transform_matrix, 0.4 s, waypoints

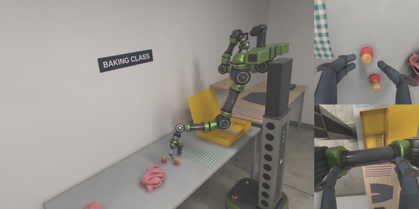R 265 -213 734, 0 0 -100, 100 0 0, 126, tips 0 -75 146, 12 74 147, -12 74 147. L 405 635 75, 0 -1 -100, 1 100 -1, 50, tips 0 34 145, 12 -33 146, -12 -33 146. Base. Camera -645 1680 1040, 72 -62 -32, -68 -73 -10
right matrix: 0.000 1.000 -0.002 0.265 1.000 0.000 0.000 -0.213 0.000 -0.002 -1.000 0.734; gripper: 0.126; thumb: 0.000 -0.075 0.146; index: 0.012 0.074 0.147; middle: -0.012 0.074 0.147
left matrix: -1.000 0.006 0.000 0.405 0.006 1.000 -0.005 0.635 0.000 -0.005 -1.000 0.075; gripper: 0.050; thumb: 0.000 0.034 0.145; index: 0.012 -0.033 0.146; middle: -0.012 -0.033 0.146
base: 0.000 0.000 0.000

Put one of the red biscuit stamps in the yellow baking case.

right matrix: 0.000 1.000 -0.002 0.265 1.000 0.000 0.001 -0.213 0.001 -0.002 -1.000 0.734
left matrix: -1.000 0.006 0.001 0.405 0.006 1.000 -0.005 0.635 -0.001 -0.005 -1.000 0.050; gripper: 0.039; thumb: 0.000 0.030 0.145; index: 0.012 -0.029 0.146; middle: -0.012 -0.029 0.146
